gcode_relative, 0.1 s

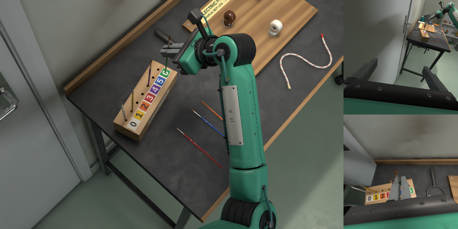R 392 -774 210, 74 16 -65, 21 -98 0, 4. L 471 101 254, 25 -90 -35, -97 -26 -3, 110. Camera 47 -333 1083, 23 -34 -91, -74 -67 6

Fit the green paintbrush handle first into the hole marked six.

T1 G91 G1 X9.4 Y-2.7 Z-7.0 A0.0 B0.0 C0.0 S0.0
